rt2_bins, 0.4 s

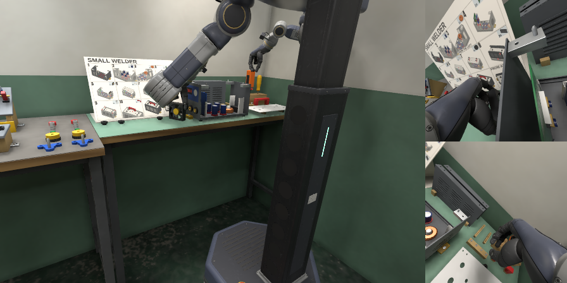R 458 -263 1059, 5 -2 -100, 98 17 5, 8, tips 14 35 124, 23 58 125, 6 59 125, -10 40 66, -22 39 60. L 446 218 888, 0 0 -100, -87 -50 0, 51, tips 14 -3 124, 16 -92 126, 6 -45 63, -10 -43 56, -22 -42 51. Base. Camera -550 689 1104, 78 -53 -34, -55 -83 5

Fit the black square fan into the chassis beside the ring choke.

0 132 89 114 132 137 97 232 128 128 128 128 128 128 128 128 128 128 128 128 128 128 128 128 128 128 128 128 128 161 128 128 128 128 128 128 128 128 128 128 128 128 128 128 128 128 128 128
